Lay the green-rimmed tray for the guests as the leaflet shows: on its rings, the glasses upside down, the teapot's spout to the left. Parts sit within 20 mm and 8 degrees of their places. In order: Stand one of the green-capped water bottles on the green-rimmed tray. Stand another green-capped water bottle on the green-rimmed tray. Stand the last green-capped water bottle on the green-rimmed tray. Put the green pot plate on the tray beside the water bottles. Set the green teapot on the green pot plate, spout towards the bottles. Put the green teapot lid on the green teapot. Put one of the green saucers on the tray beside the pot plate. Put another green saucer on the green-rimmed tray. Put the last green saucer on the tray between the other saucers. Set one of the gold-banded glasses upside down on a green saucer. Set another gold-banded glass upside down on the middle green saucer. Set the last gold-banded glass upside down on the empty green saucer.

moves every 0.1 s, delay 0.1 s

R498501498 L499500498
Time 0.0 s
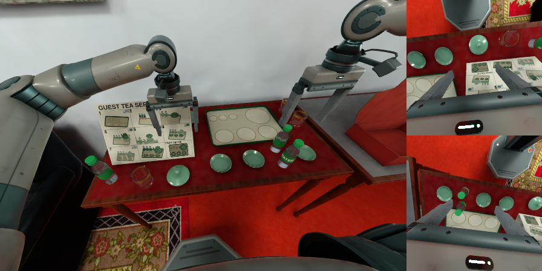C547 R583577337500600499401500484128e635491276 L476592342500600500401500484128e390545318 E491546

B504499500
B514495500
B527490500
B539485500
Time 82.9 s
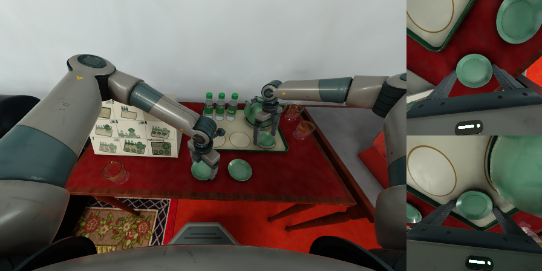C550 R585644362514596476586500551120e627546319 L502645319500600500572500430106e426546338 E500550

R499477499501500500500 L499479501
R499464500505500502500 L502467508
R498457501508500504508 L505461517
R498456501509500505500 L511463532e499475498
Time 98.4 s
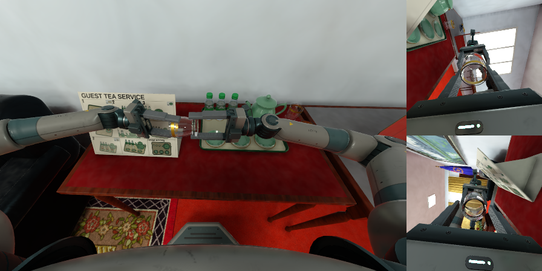C550 R490584329400500498500600500076e638585302 L483584327598500481500400500069e352564288 E500550

R501499499501500500490
R501499499501500500490 L501499499500500500527
R501499499501500500490
R500499499500500500500
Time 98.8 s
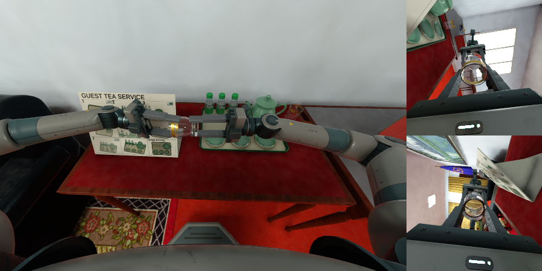C550 R490584329400500498500600500059e638585302 L483584327598500481500400500096e352564288 E500550

hold
L498499498
L487499498
R502499499500500499500 L474498500
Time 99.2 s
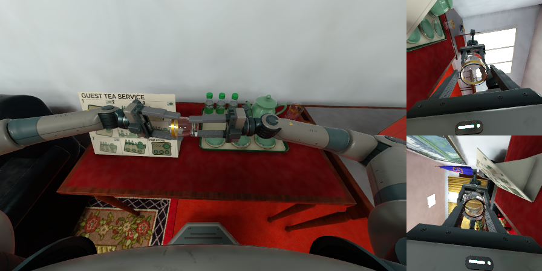C550 R490584329400500498500600500059e638585302 L482584327598500481500400500096e352564288 E500550

R510502502500500495500 L462492506500498500500
R521506506500500490500 L458484514500495500500e485486476
R536510513501500483500e524439496 L469470527500492500500
R547514517501500477500e525424494 L486458538500490500500
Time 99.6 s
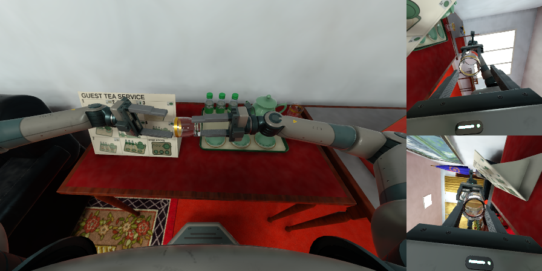C550 R495586331400509498509600500059e642576301 L470580331599500485500400500096e347560280 E500550

R557517520501500472500e524418490 L501451545500489500500
R562519522500500470500e519424488 L509450545500488500494
R566519523500501468500 L511456540500490499500
R568519523500501468500 L510463532501492499500
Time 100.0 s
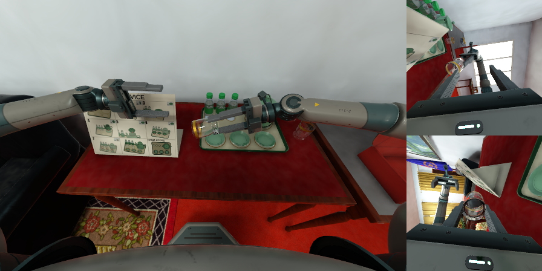C550 R511592337406535498535594501059e647557299 L471567344600501496501400500090e348556282 E500550

R569519523500501467500 L507476521
R570520523500500467500
R571519524500500466500
R571518524500500466500 L500498500500499500500
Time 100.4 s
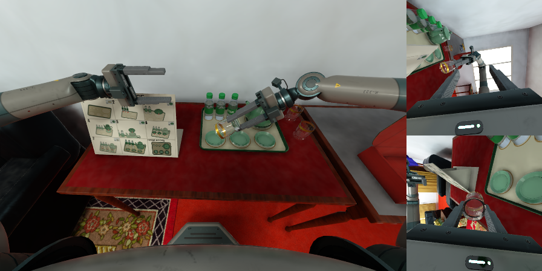C550 R536599346428569499569572501059e650536294 L473559351600500501500400500090e350553286 E500550

R571518524501500466500e489467506
R572518524501500467500e486469509
R572519523501500467500
R572520523500500467500
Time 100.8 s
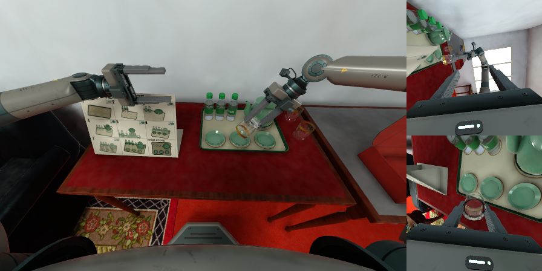C550 R556604353454589499589546501059e648529295 L473559351600500501500400500090e350553286 E500550

R569523522500500467500
R564526520500500468500e482495521
R550528516501500474500e485504520
R535528511501500481500
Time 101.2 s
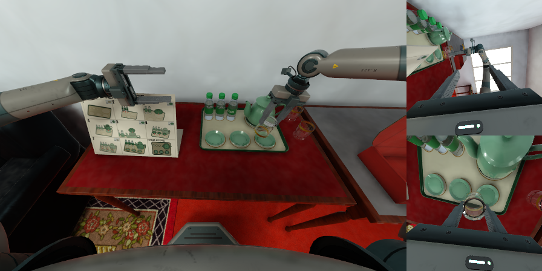C550 R578612361487599500599513501059e643523299 L473559351600500502500400500090e350553286 E500550

R519521506
R509512502500499495500
hold
hold
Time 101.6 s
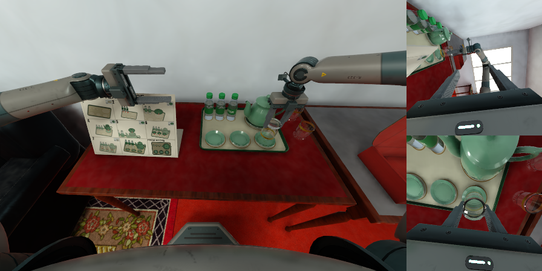C550 R585619363500600500600500501059e640525303 L473559351600500502500400500090e350553285 E500550

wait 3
R499498499
R498498499 L499499498
hold
hold
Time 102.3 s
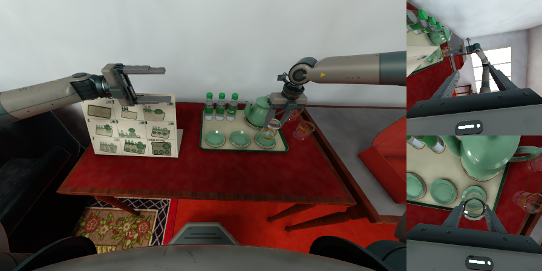C550 R585619363500600500600500501059e640525303 L472559351600500502500400500090e350553286 E500550

L500499499
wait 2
R501503499
R501508499
R502515499
R502519499
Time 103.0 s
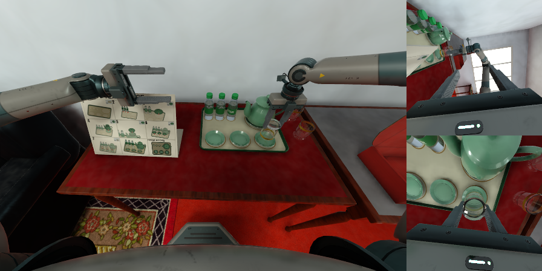C550 R585620363500600500600500502059e640526303 L472559351600500502500400500090e350553285 E500550

R501519499
R501516498
R500511499
R500507499
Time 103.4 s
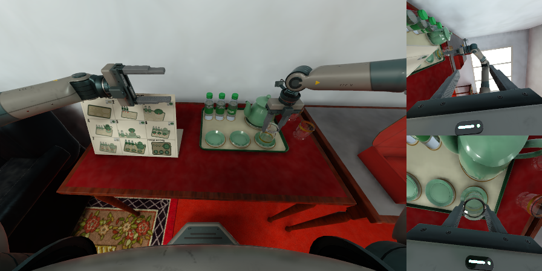C550 R585627363500600500600500501059e640529305 L472559351600500502500400500090e349553285 E500550

R500504499
R500501499500500500525
hold
hold
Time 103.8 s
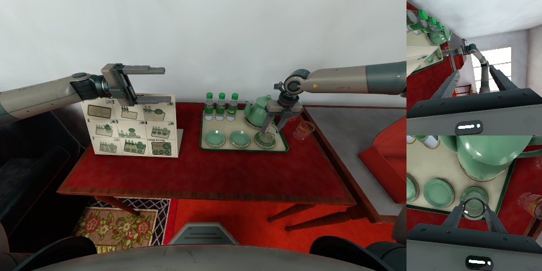C550 R585629363500600500600500501084e640530305 L472559351600500502500400500090e350553285 E500550

hold
R500498499 L502500498
R500488499 L509503495
R500476499 L519506491
R502459500501502500500e501482493 L532512485
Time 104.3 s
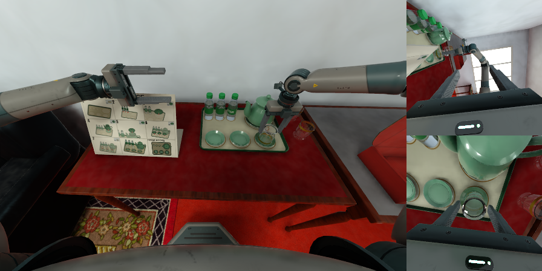C550 R585627363500600500600500501084e640529304 L474560351600500502500400500090e350553286 E500550

R505448503502503500500e502476489 L543517481
R514442512504505500500 L548524479
R525444521505505500500 L547529479
R537456532505506500500 L537532483
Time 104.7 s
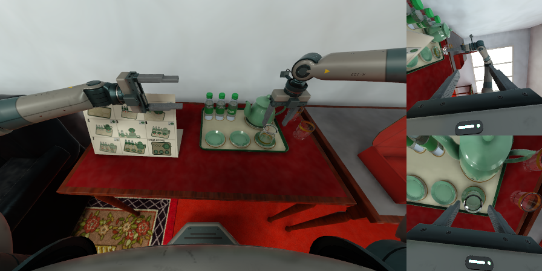C550 R587613364500600502600500499084e641523301 L485564346600500501500400500090e353556290 E500550

R546469540505507499514 L526530488
R551484545505507499500 L513521493
R553493547506507499500e496504507
R554500547506507499500
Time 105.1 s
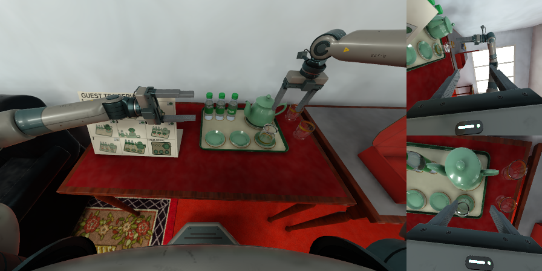C550 R602601378500600508600500491098e642521299 L495574342600500502500400500090e357564295 E500550

R555505547506507498500
R555509547506507498500 L500500499
R555512547506507498500
R553516546506507498500
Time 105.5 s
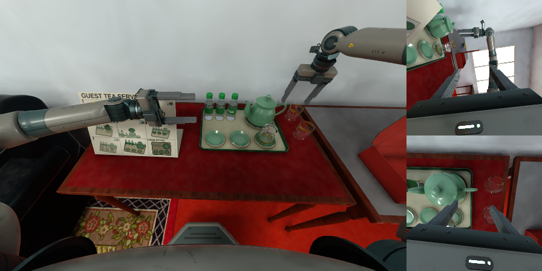C550 R617602392502599513599500484098e641524302 L495575342600500502500400500090e357564295 E500550

R549520542506506498500
R538525533505505498500
R527527523504503498500
R515521513503502498500
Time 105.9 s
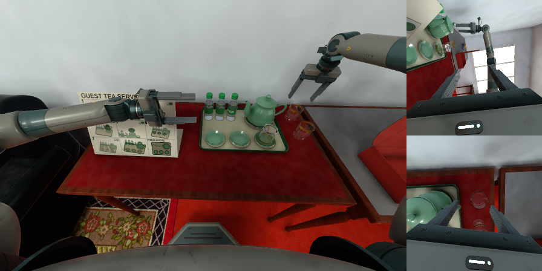C550 R633608406504598518597501477098e636531309 L495575342600500502500400500090e357564295 E500550

hold
hold
hold
hold
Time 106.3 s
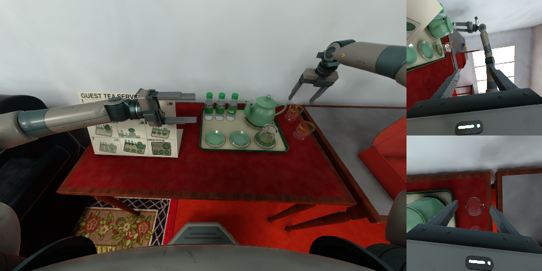C550 R637614410505598520597500475098e635535311 L495575342600500502500400500090e357564295 E500550

hold
R501507498
R503516496
R504527495
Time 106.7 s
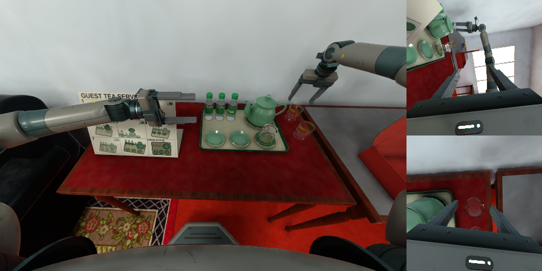C550 R637616409506598520597499475098e635536311 L495575342600500502500400500090e357564295 E500550

R504532495
R503532496
R502529497
R501522498
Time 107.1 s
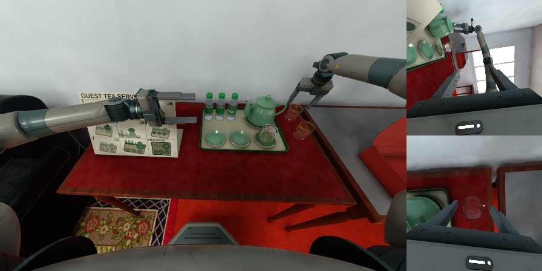C550 R638625408506598520597500475098e635539311 L495575342600500502500400500090e357564295 E500550

R500517498e496510505
R499512499e495506505
R499508499e495504504
hold
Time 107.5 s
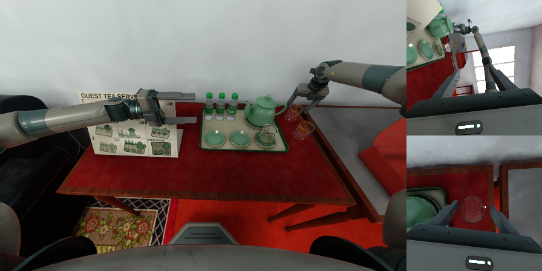C550 R638631408506598520597500475098e635543312 L495575342600500502500400500090e357564295 E500550

hold
hold
R499499498500500501460
R500499498500500501460
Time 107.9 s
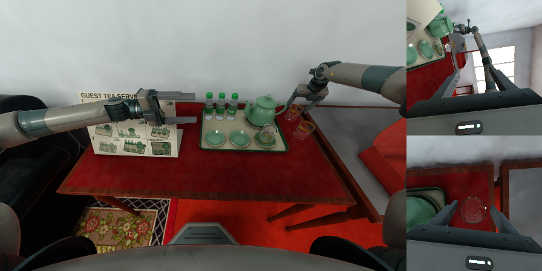C550 R638632408506598520597500475090e635543312 L495575342600500502500400500090e357564295 E500550

R500499498500500500460
R500499499500500500490
R500497499500500500490
R500487499500500500490
R499473499501500501500
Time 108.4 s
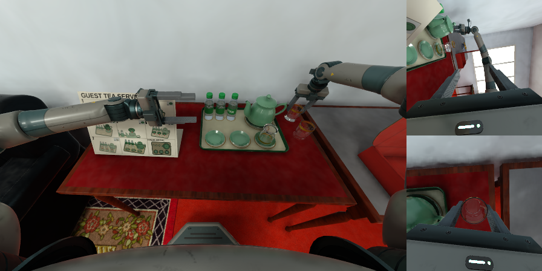C550 R638632408505598520597500475069e635543312 L495575342600500502500400500090e357564295 E500550

R497454499502499506500
R494439497502498512500
R490429496502497518500 L499499498
R486424494503497520500
